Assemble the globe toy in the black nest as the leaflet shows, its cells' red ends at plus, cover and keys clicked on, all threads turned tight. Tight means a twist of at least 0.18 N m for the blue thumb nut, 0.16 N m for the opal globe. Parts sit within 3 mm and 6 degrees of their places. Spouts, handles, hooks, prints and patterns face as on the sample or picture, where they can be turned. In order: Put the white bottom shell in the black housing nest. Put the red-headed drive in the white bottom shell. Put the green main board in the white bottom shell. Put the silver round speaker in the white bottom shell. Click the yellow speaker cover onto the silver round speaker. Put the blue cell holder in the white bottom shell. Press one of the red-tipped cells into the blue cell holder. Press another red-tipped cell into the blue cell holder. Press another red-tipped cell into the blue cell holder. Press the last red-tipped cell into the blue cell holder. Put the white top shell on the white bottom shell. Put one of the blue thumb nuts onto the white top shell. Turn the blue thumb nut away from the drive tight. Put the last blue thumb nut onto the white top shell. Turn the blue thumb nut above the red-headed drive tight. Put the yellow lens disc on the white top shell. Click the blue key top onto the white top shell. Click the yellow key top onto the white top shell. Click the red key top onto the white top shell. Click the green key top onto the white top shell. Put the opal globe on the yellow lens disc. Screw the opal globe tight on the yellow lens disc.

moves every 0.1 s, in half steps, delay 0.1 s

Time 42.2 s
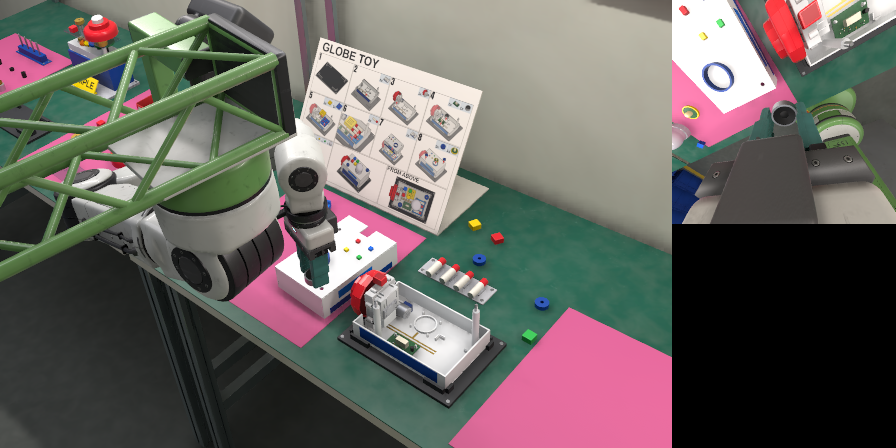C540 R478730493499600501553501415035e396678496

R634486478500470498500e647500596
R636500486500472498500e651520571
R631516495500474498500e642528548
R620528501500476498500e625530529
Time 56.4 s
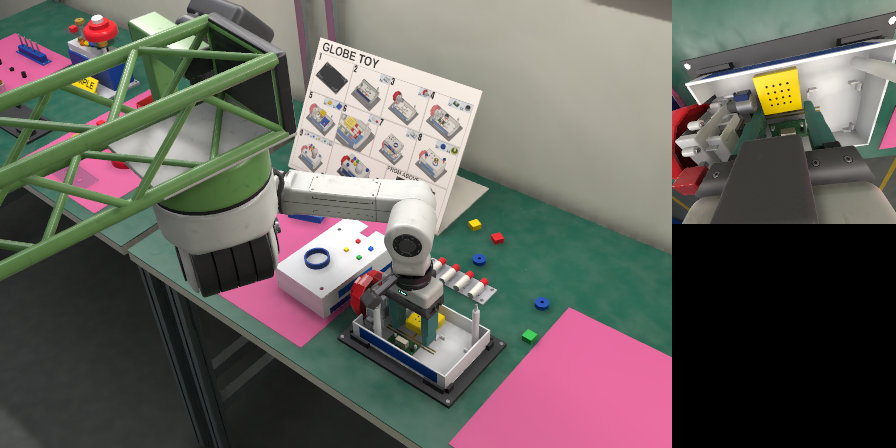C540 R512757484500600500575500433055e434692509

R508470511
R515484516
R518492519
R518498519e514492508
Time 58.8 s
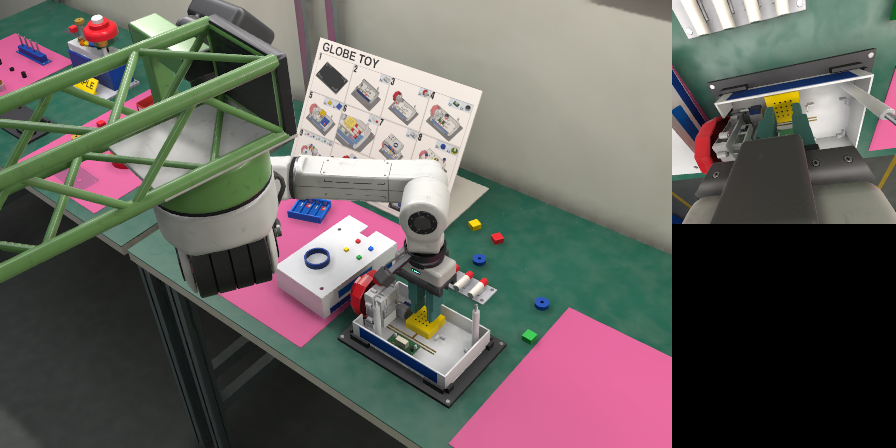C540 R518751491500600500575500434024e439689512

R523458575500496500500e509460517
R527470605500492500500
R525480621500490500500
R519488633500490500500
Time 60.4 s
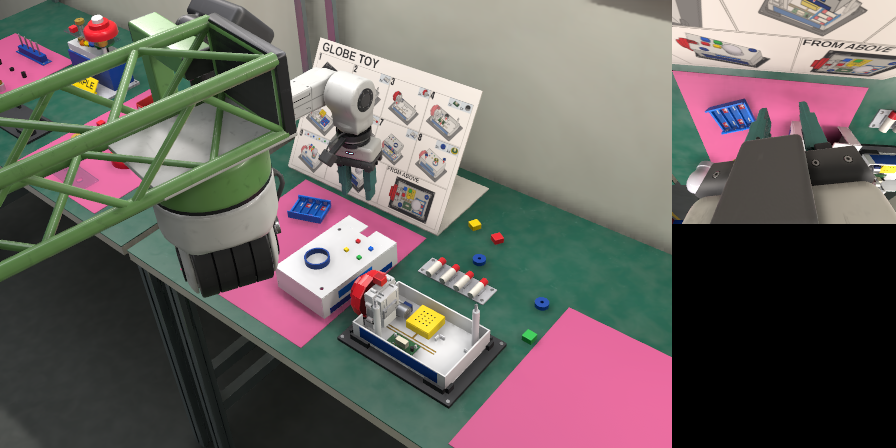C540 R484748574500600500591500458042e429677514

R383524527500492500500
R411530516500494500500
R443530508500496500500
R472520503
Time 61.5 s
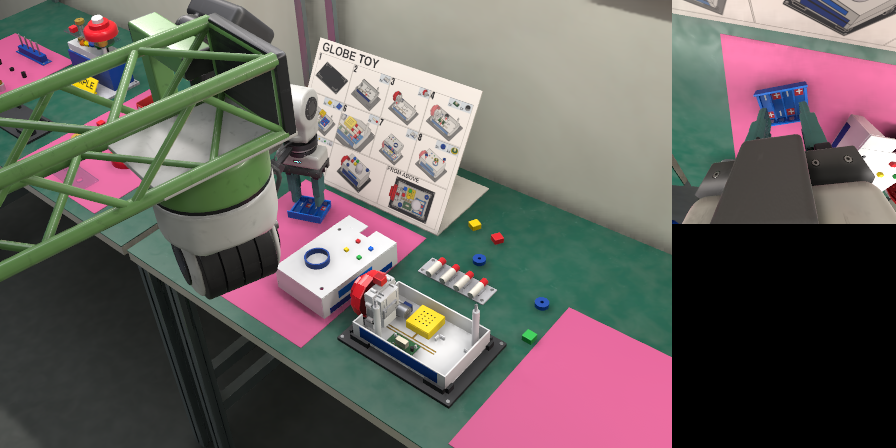C540 R463755579500600500593500463042e420680510

R500522500502500502500
R502532500
R500530500
R500520500
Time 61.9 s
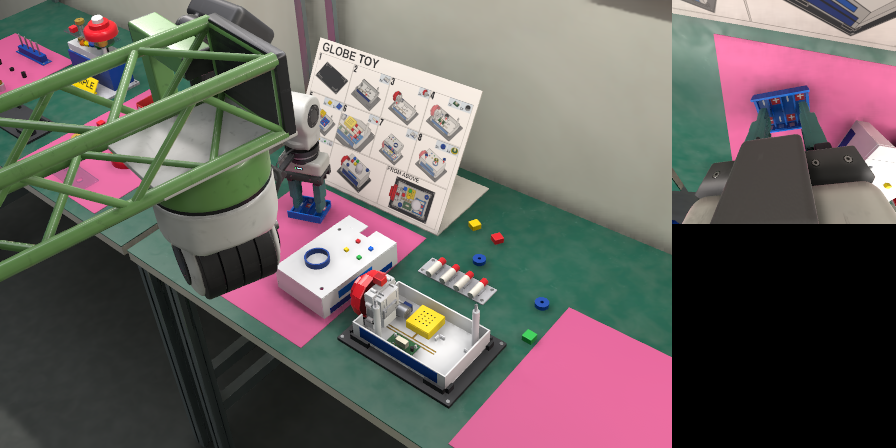C540 R463760579500600501593501463042e422682510

hold
R500500500
R500500500500500500490
hold
hold
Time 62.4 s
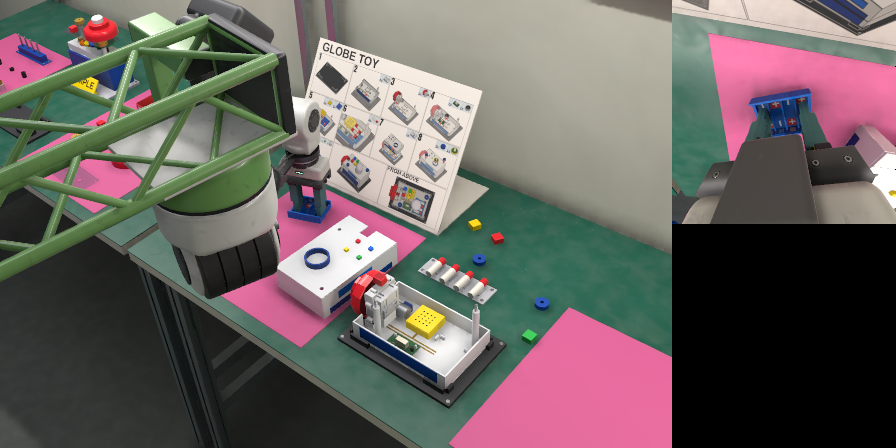C540 R463762579500600501593501462039e423683509

hold
hold
hold
R500480500
R500458498e487476504
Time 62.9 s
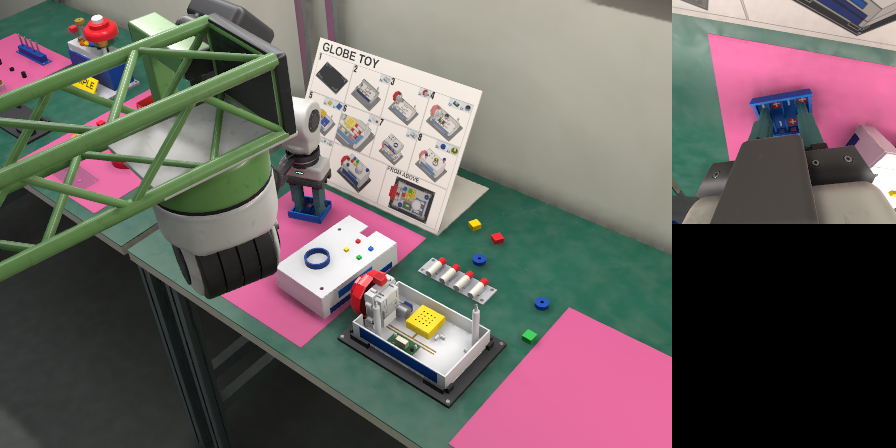C540 R463761579500600501593501462037e422683509

R500440498e480466503
R505434491500504500500e478466504
R520438464500518498500e469474497
R537448433500534500500
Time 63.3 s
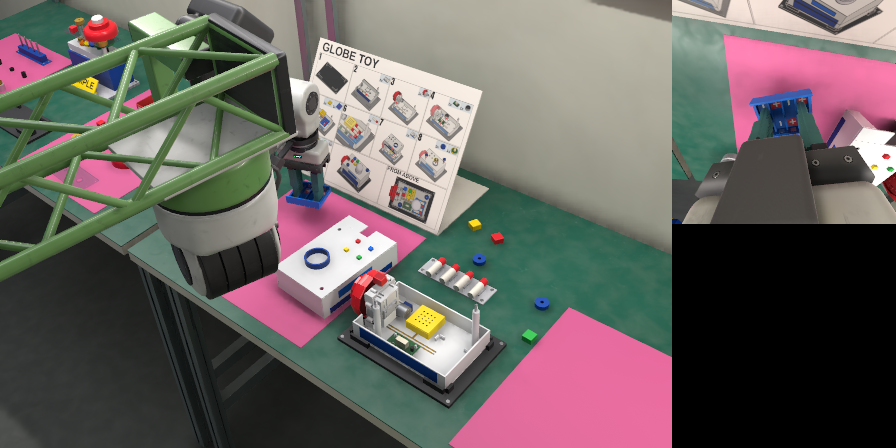C540 R464749577500600501592501460037e419678510

R551458408498546500500
R559462394498554500500e469490487
R561464386498558500500e476486492
R563464383498558500500e485484497
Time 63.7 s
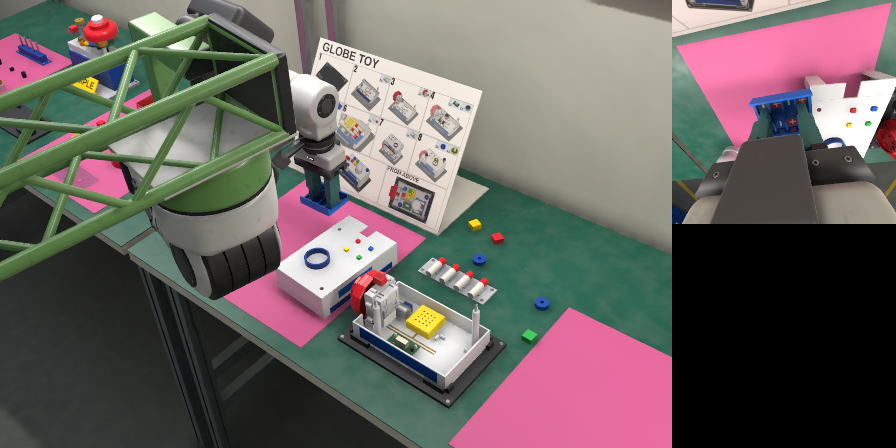C540 R475740558500600501573501432037e411675507

R565464385498558500500e496482503
R565464385498558500500e508482509
R565468383498560500500e519488513
R565472385498560500500e532490519
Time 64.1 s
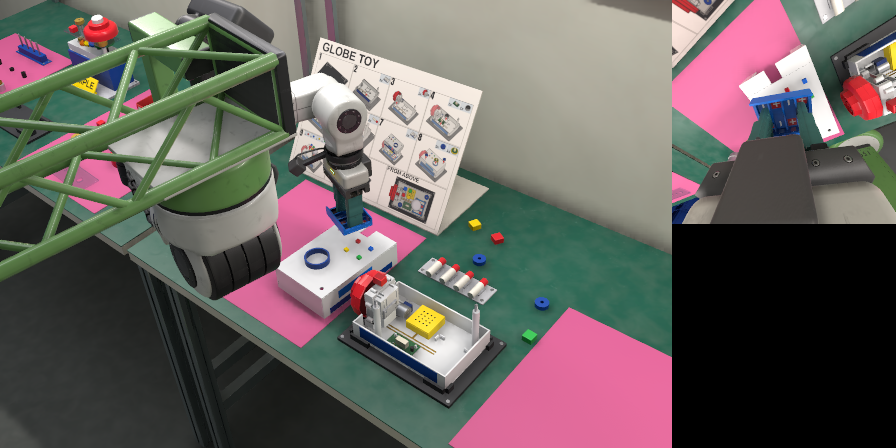C540 R489732531500600501534501406037e410670508

R567482383498560500500e543494523
R566492381498560500500e553500525
R566496381498560500500e566504527
R567498383500560500500e580506529
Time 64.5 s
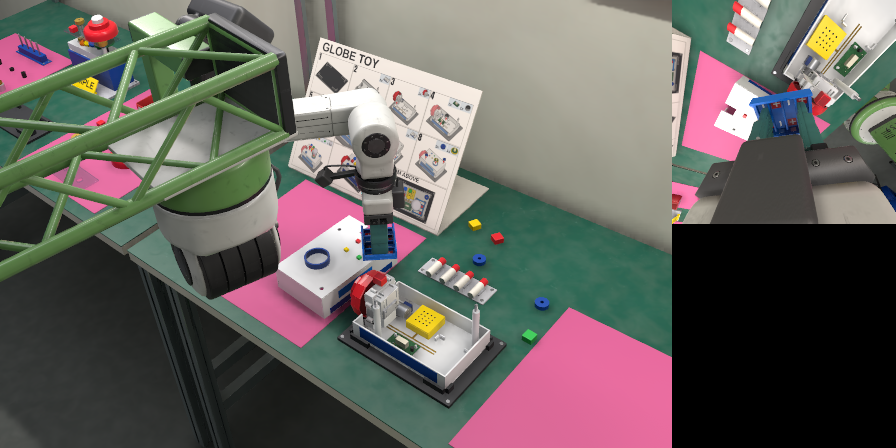C540 R503730506499600500491500400037e421670513

R567502383500560500500e592506528
R565506383498560500500e606508524
R563514385498558500500e615516516
R558524392498552498500e613522507
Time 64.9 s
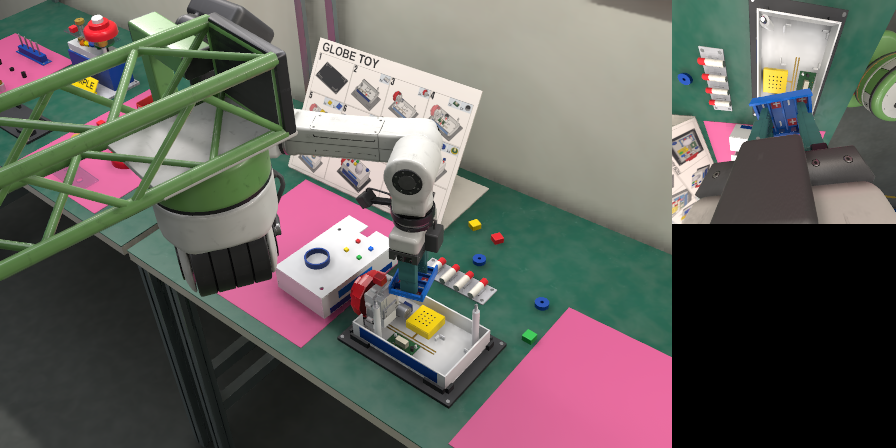C540 R517731482499600501450500413037e443671518

R545538419500540498500
R526552453500524500500
R513574480500512500500
R503590493
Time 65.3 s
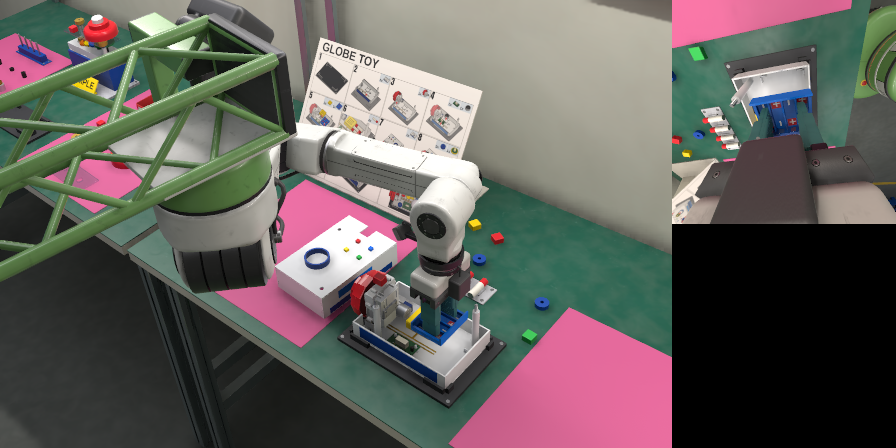C540 R523743470499600501433500425037e456678517

R500584500
R498564500
R500534500
R500512500
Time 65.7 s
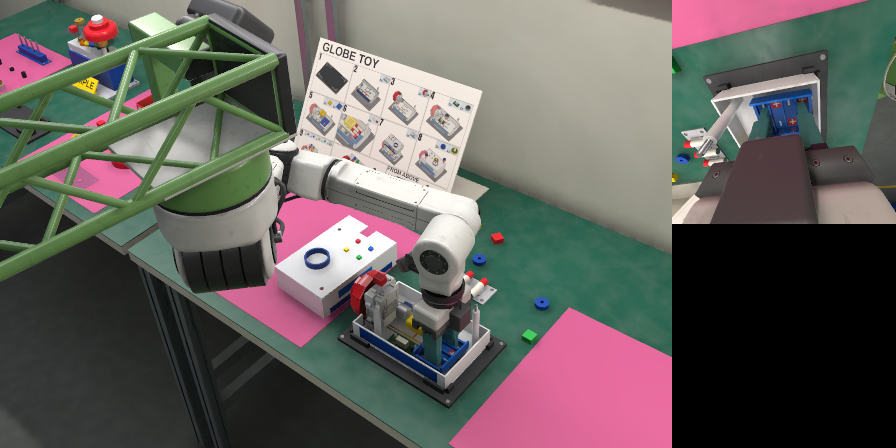C540 R523756470499600501433500426037e455685515

R500500500
hold
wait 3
R500502500
R498506500498498498500
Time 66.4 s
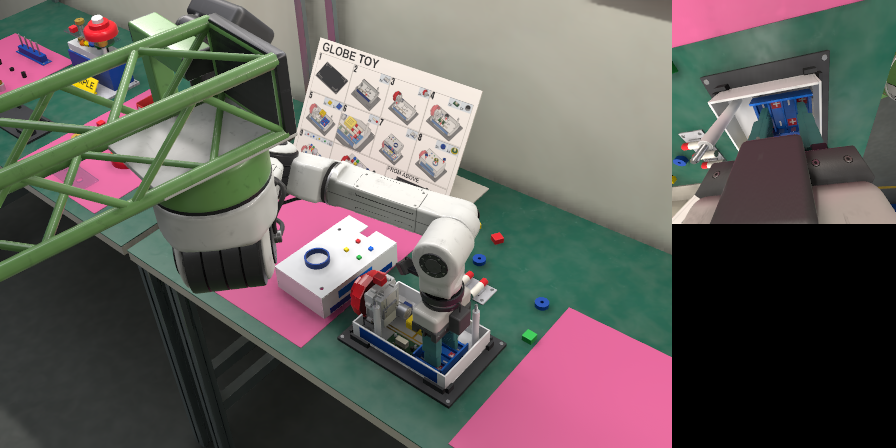C540 R523757470499600501433500426037e455686514

R498512500
R500516500500500500500
R500512500
hold
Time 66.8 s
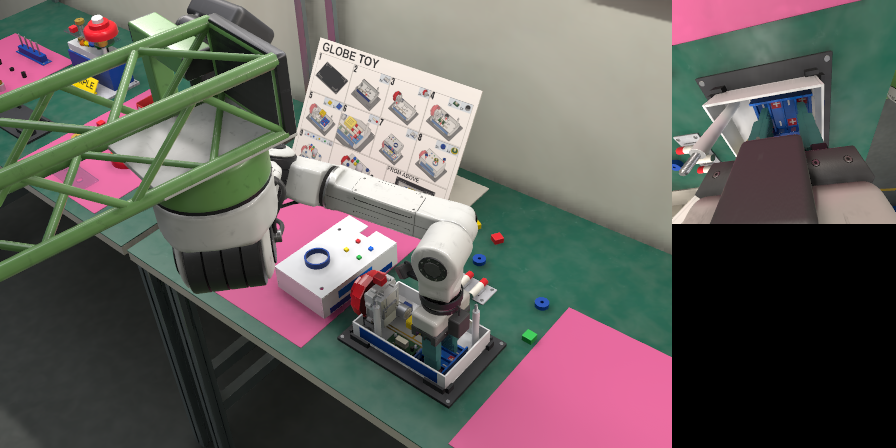C540 R523759470500600500434500425037e454687514

hold
R500500500
hold
R500500500500500500510
R500500500500500500505
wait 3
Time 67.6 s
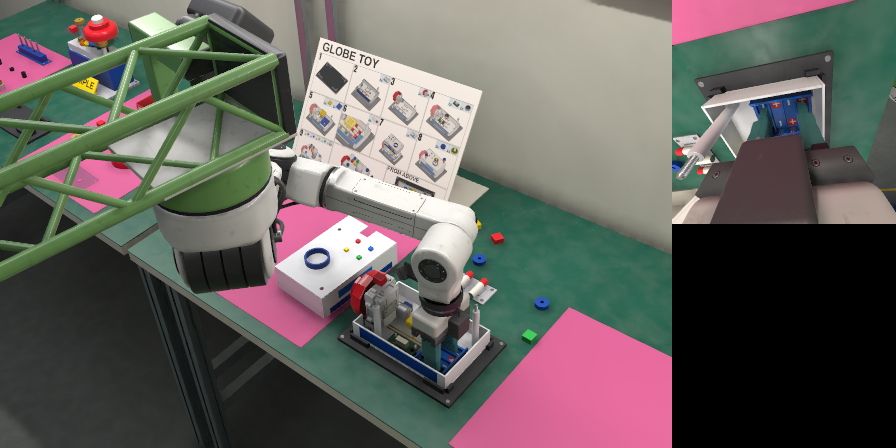C540 R523760470500600500434500425047e454687514

hold
hold
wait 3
R500482500
R500462502500500500520e502476510
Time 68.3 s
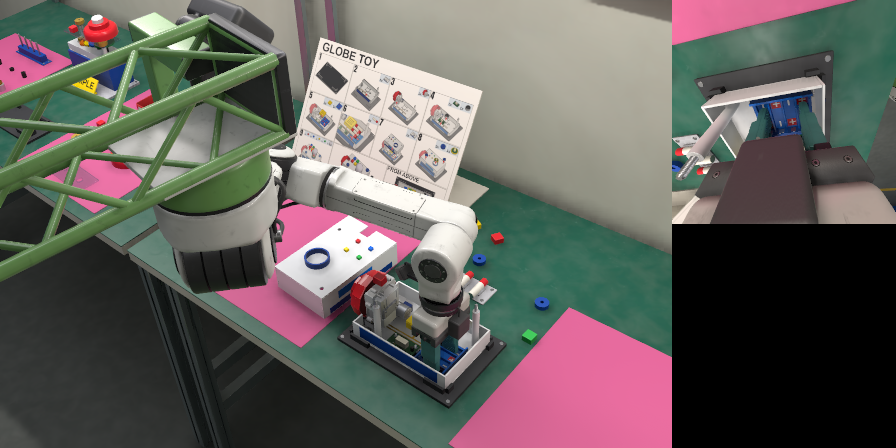C540 R523760470500600500434500425042e454687514

R500448512e498466513
R501446528e490462514
R503452564
R505464601
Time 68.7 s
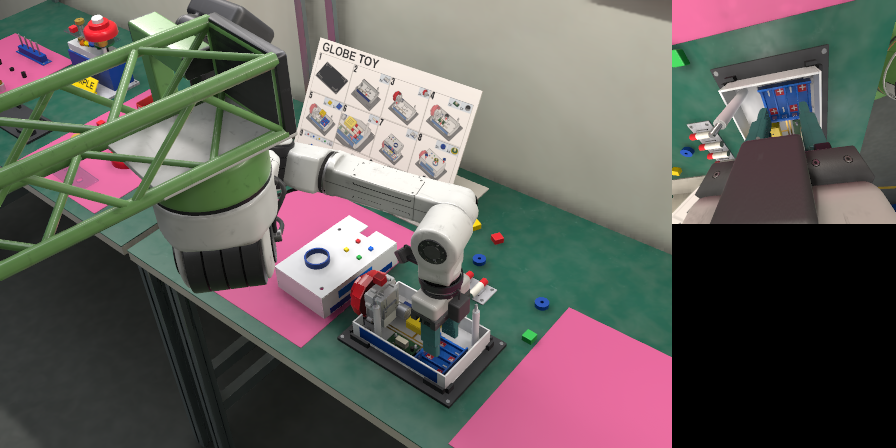C540 R523749474500600500433500425043e452679517

R505480623500498500500
R506494629
R506508629
R506516629
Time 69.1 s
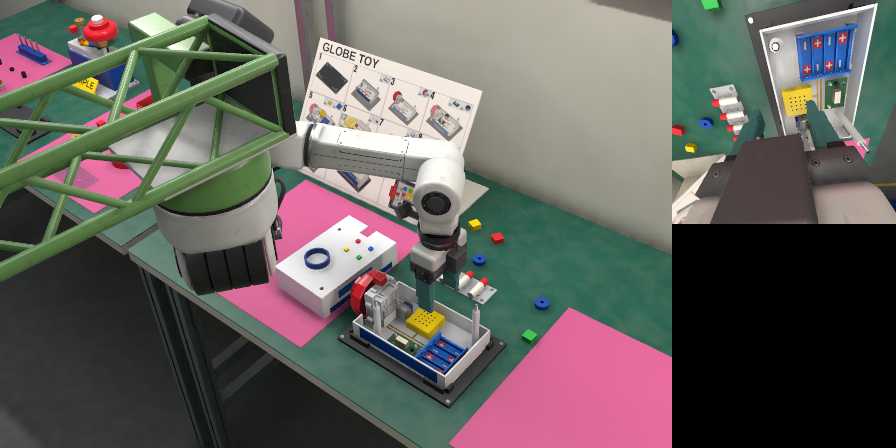C540 R525746500500600500434500425062e445674518

R506524625e500498500
R506530613e510502500
R504538581e512512498
R502540546e510518496
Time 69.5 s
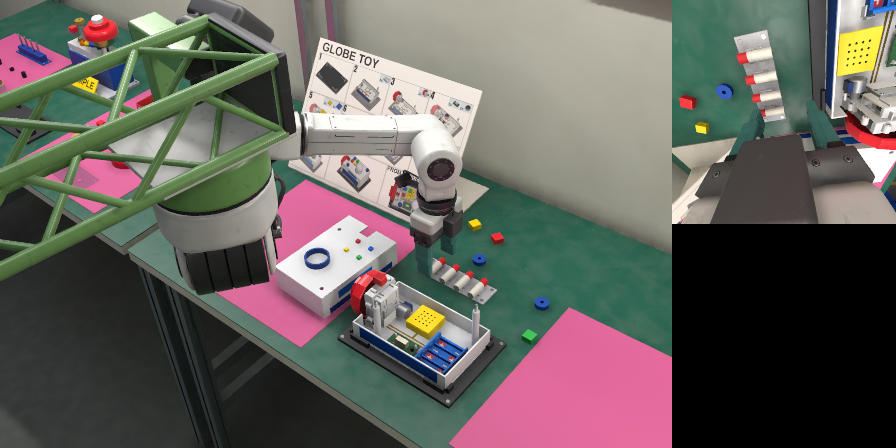C540 R526750522500600500434500425062e445674517

R501526518
R501510504
R502502498500498500500
hold
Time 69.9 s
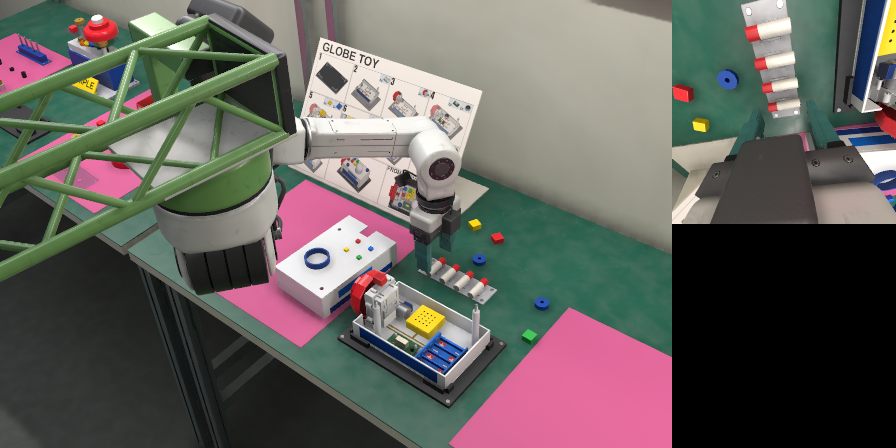C540 R526756528500600500434500425062e447677517

hold
hold
hold
R500506500
R500512498500502500500
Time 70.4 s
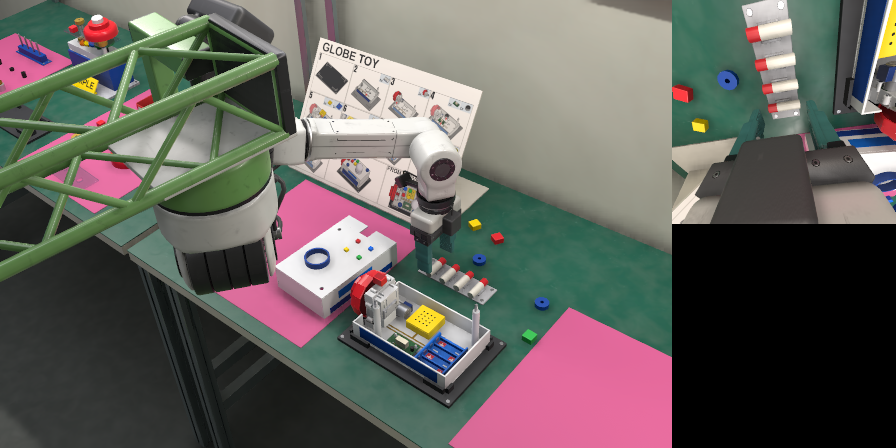C540 R526756528500600500435500424062e447677517

R502520498
R500520500
R500514500
hold
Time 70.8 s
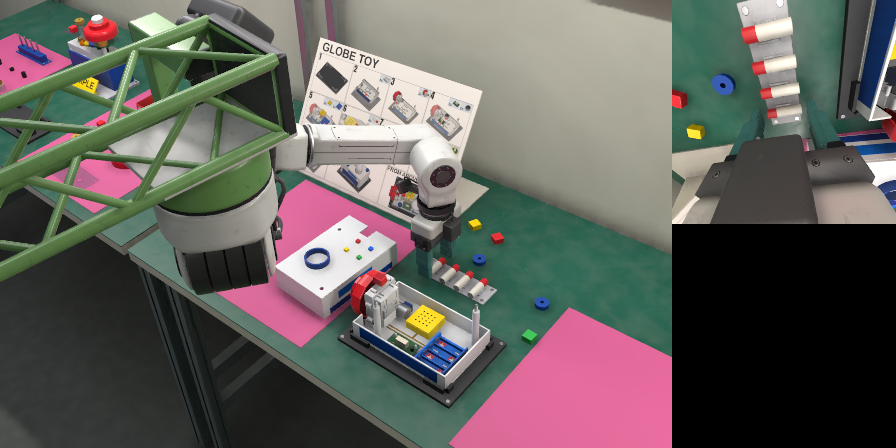C540 R526760528500600500434500425062e447680516

R500500498
R500500498502500500483
hold
R500498500500500500500
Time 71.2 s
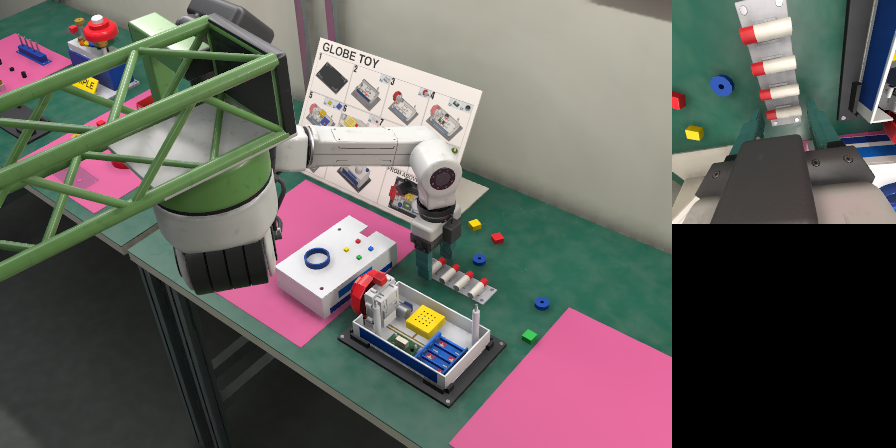C540 R526760528500600500434500425062e447680516

hold
hold
hold
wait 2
R500482500
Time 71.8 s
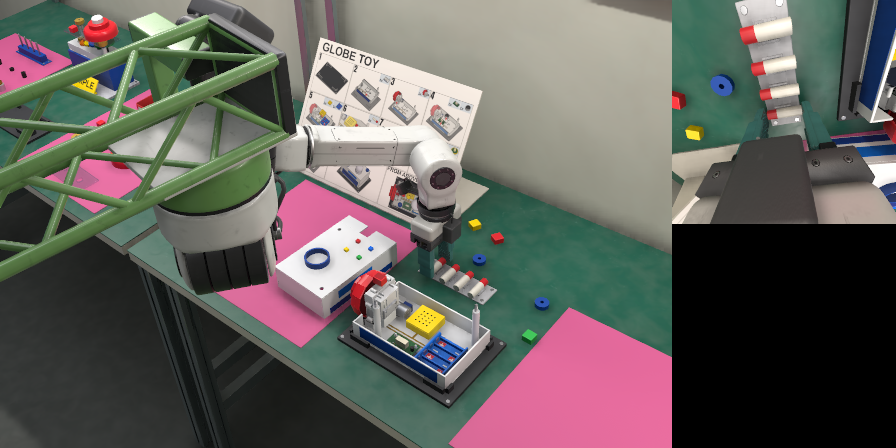C540 R526760528500600500434500425049e447680516

R500464498
R499450492500506500500
R499448480500514500500
R493450450500536500500e489464508
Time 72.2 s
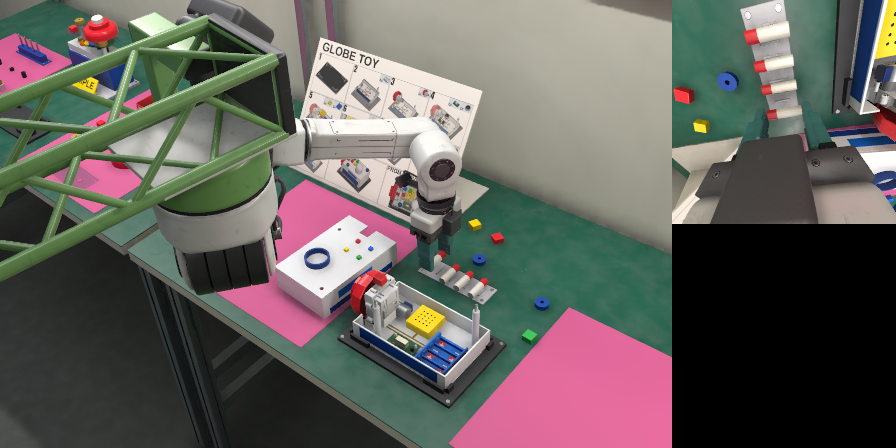C540 R526752527500600500432500427049e446675517

R489460417500560500500
R486476395500576500500
R486488387498582500500
R486496385498584500500e511490502
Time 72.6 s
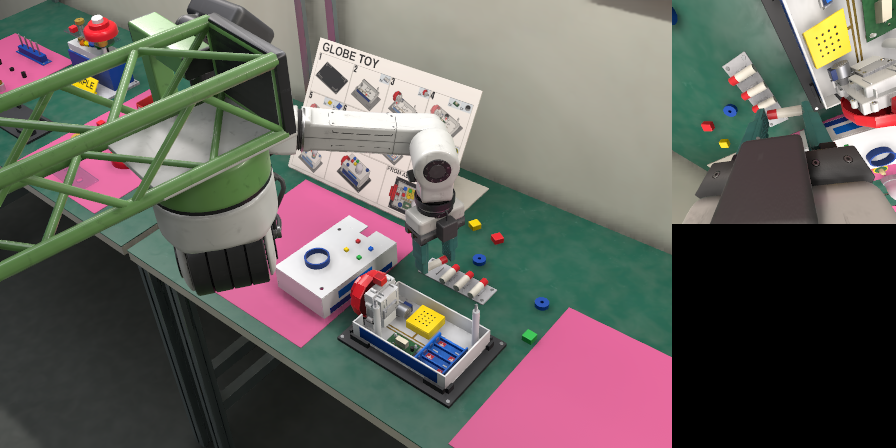C540 R524746509500600501407501463049e443670518

R486498385500584502500e521484506
R486502385500584500500e531488505
R488506384498582500500
R486514387498580500500
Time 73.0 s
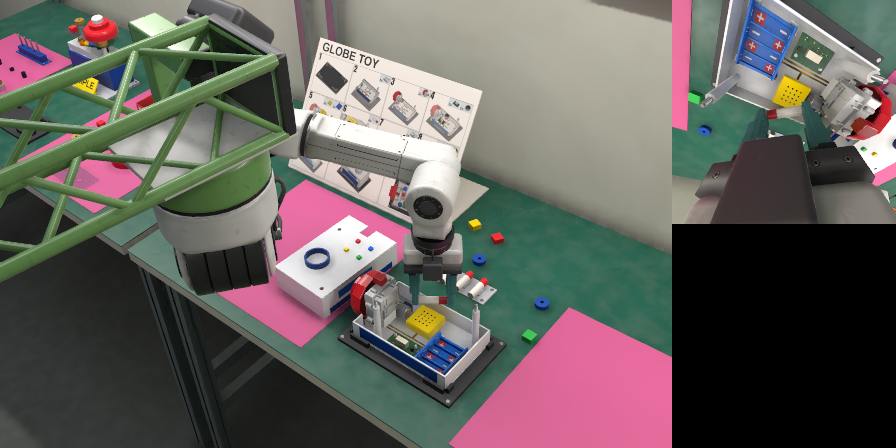C540 R521746485500600501403500523049e449668519

R488524397500574500500
R491532426500554500500
R494534456500532500500
R497522480
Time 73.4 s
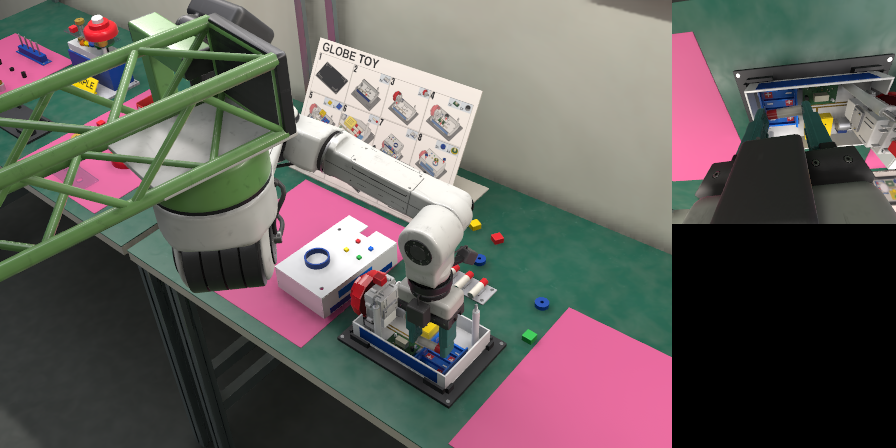C540 R518751467500600500423500564049e458672519

R499508494500504500500
hold
hold
hold
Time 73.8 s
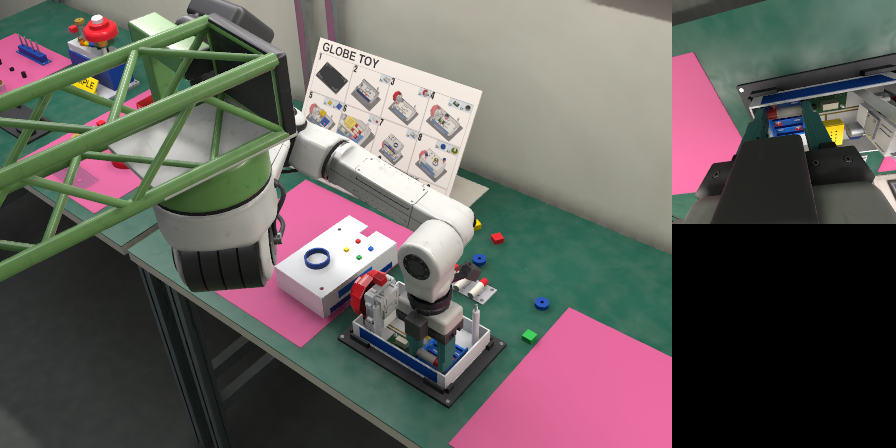C540 R518753465500600500426500567049e459672518

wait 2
R502502500498498500500
R502506500
R500510500
R500512500
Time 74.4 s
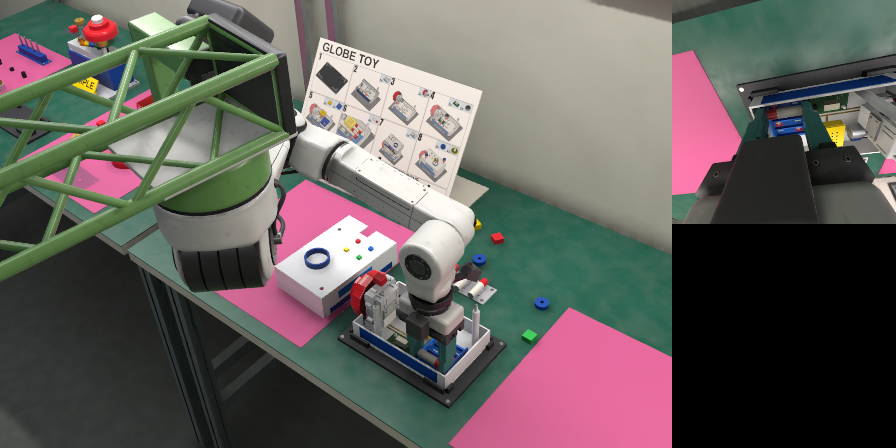C540 R519754465500600500425500566049e459673518

R500510500
hold
hold
R500502500500500500510
R500502500500500500506
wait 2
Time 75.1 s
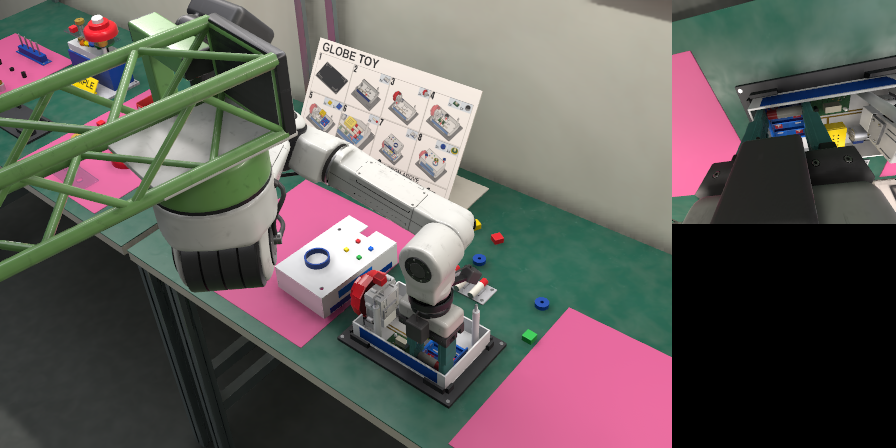C540 R519755465500600499425500566049e459674518

hold
hold
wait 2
R500490500
R500482500500500500477
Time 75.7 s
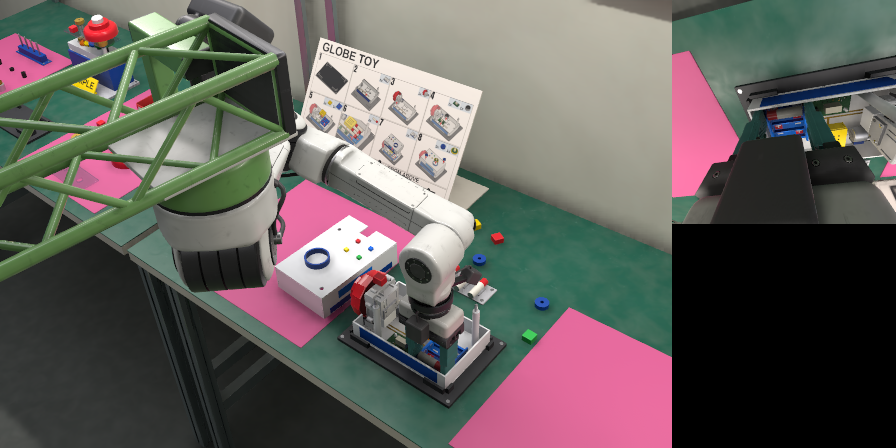C540 R519755465500600499425500566055e459674518

R498486500
R498494500
hold
hold
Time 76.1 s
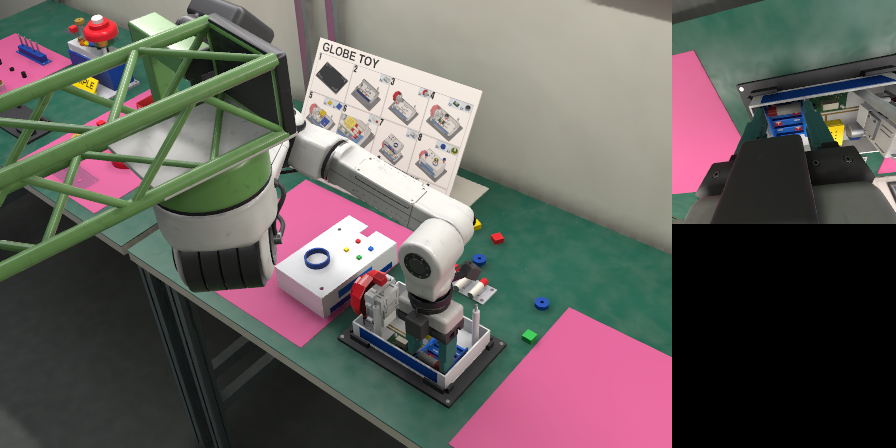C540 R518753465500600499425500566044e459672518

hold
hold
hold
R500512500
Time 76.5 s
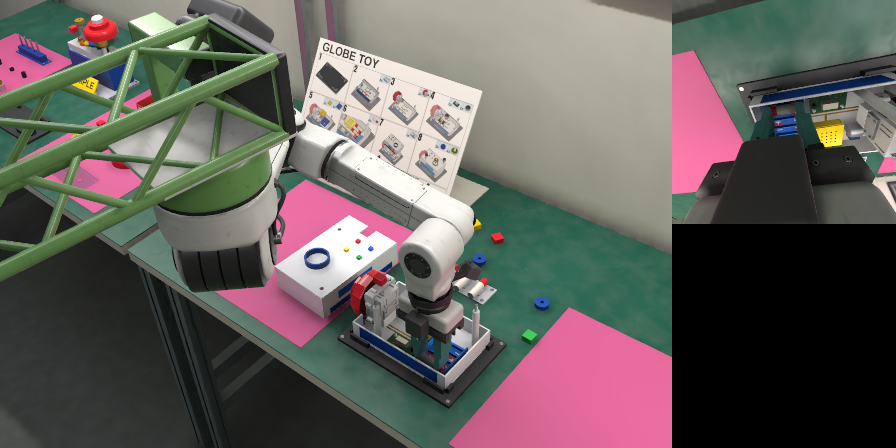C540 R518753465500600499425500566032e459672518

R500524500
R500528500
R500530500
R500522500
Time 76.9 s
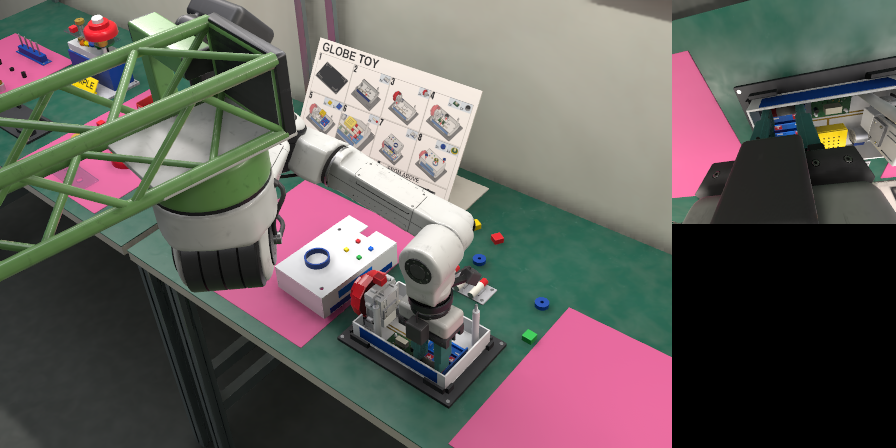C540 R518756465500600499425500566032e459674518

hold
R500520500500500500500
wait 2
R500502500
R500482500
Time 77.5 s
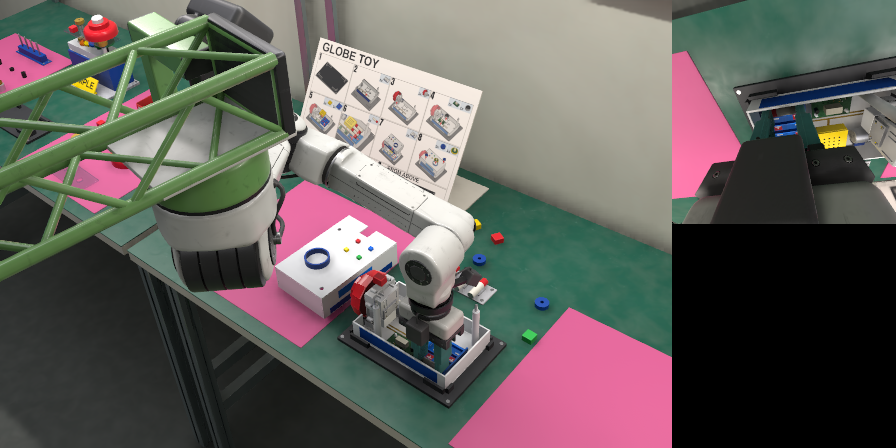C540 R518756465500600500425500566032e459674518

R500450500
R500422502500500500530
R501422508500494500500
R503434520500484500500
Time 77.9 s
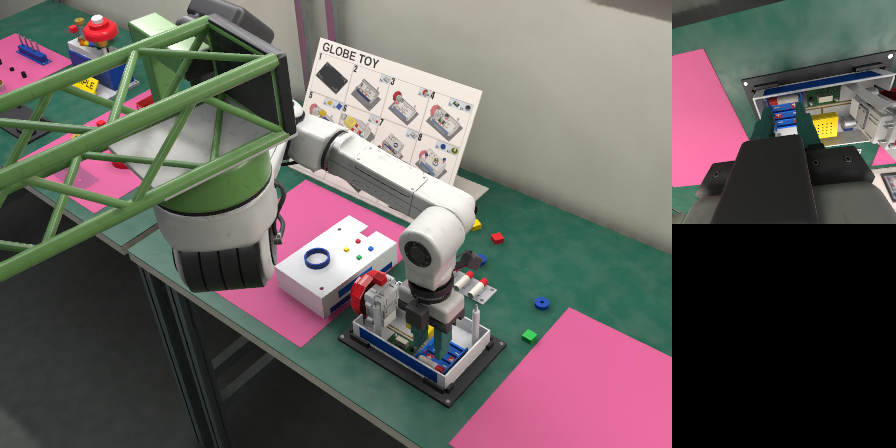C540 R519744466500600500424500565032e458667519

R513448551500460500500
R521460584500434500500e453508498
R525476607500416500500e448524495
R524490616500408500500
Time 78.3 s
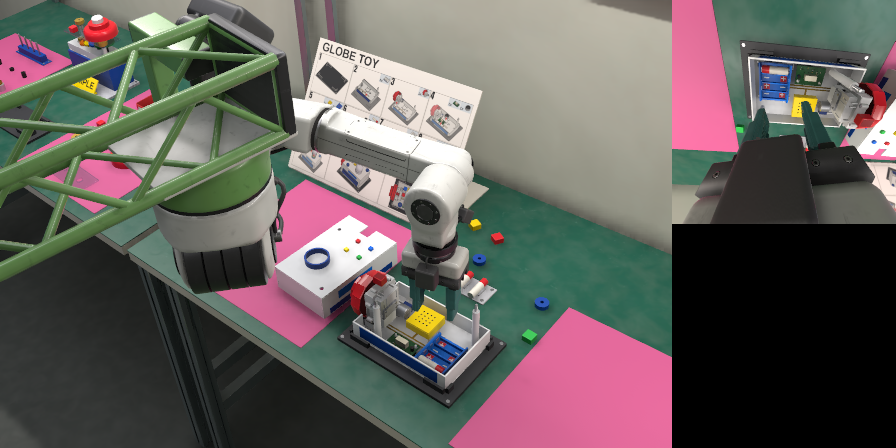C540 R522735478500600500407500536053e452665520

R527506619500406502500
R527520617500406500500
R525538607502414500500
R521556596502424500500
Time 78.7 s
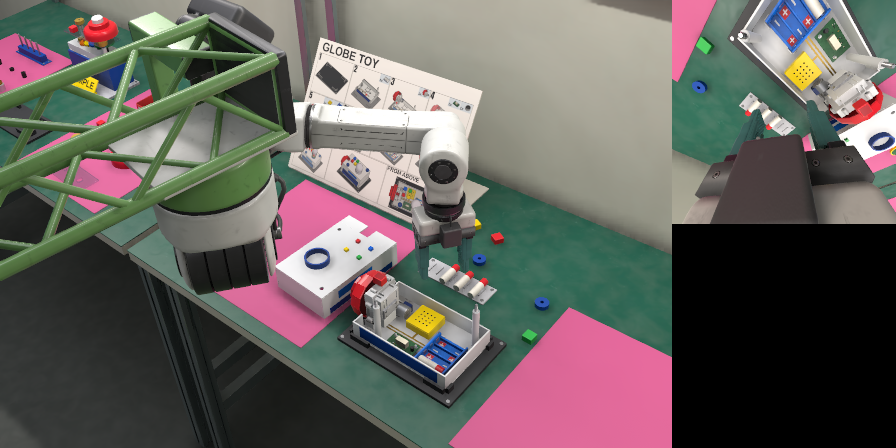C540 R528738505500600499407500463062e447672518

R521568586502432502500e519536493
R520572578502438500500e523534492
R514562556502456500500
R508550531502476500500
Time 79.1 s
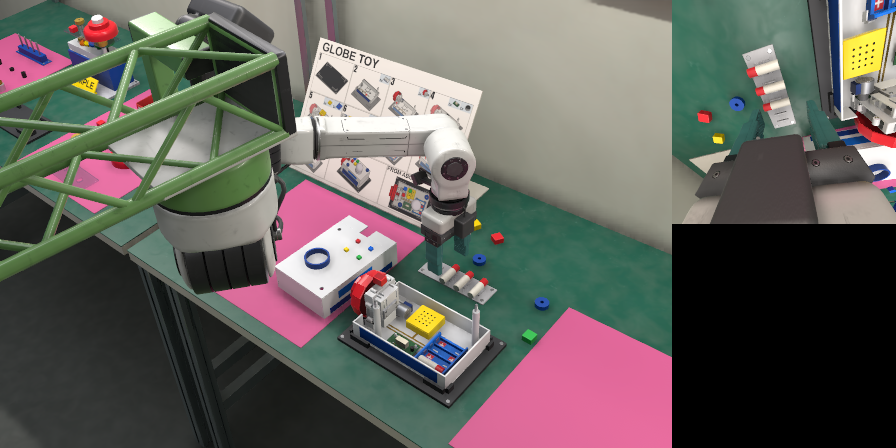C540 R531752521500600499432499427062e450679517

R504528511
R502510502502498500500
hold
hold
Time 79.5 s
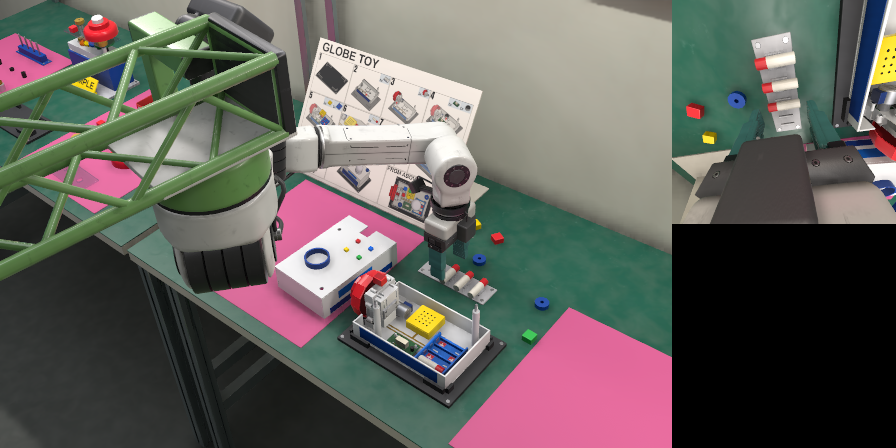C540 R532756523500600500435500424062e451681516

R500500500
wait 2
R500506500
R502512498500502500500
R502520498
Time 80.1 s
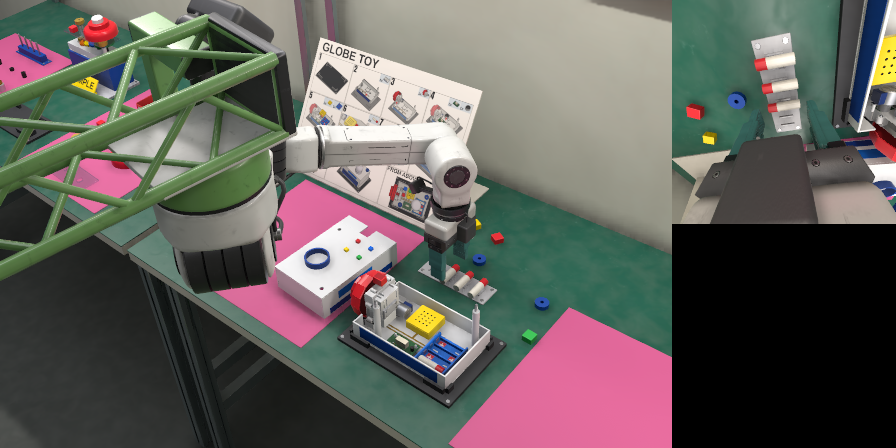C540 R532757523500600500435500424062e452682516

R500522500
R500514500
R500504500
hold
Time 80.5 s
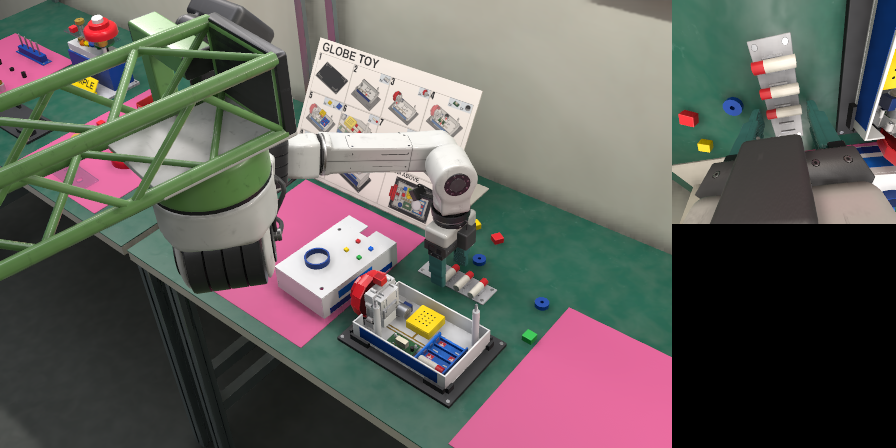C540 R532760523500600500434500425062e452683515

R500500500500500498483
hold
hold
hold
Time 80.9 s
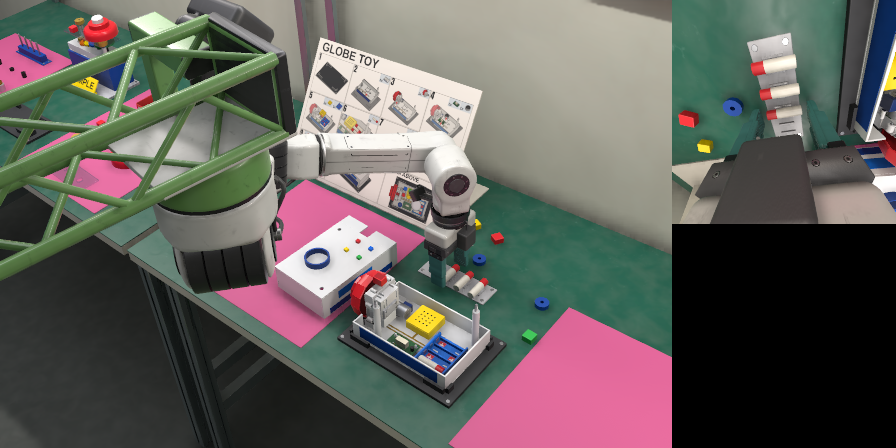C540 R532760523500600500434500425058e452684515

hold
hold
hold
R500498500500500500495
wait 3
R500484500
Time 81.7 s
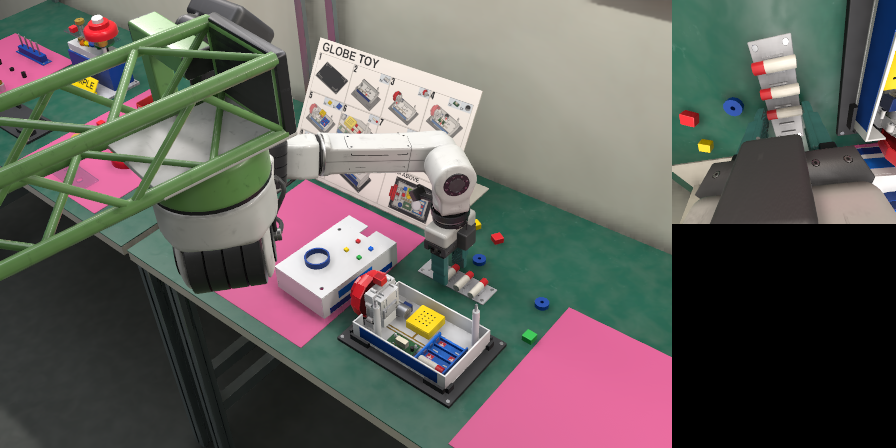C540 R532760523500600500434500425049e452683515

R500466498
R499452492500496500500
R495448483500486502500
R490452455500462502500e487482506
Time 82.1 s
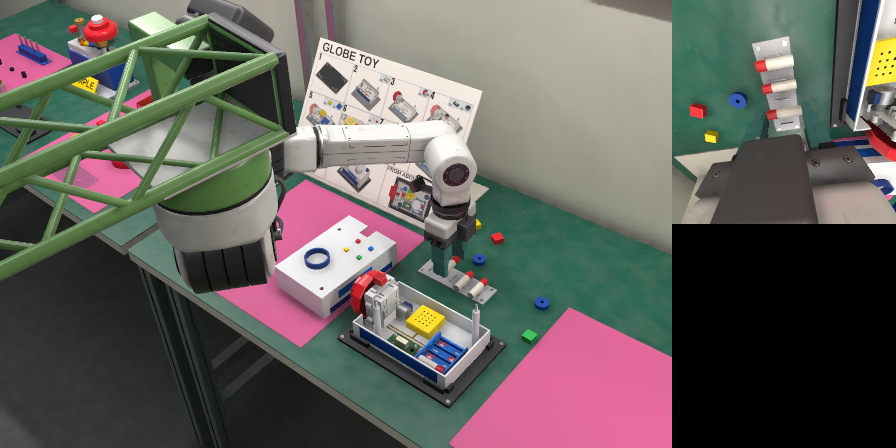C540 R532751521500600500437500422049e450680516

R485460427500440500500e482494501
R482474408500426500500e483512495
R481484402498418500500e486526490
R480492400498416500500
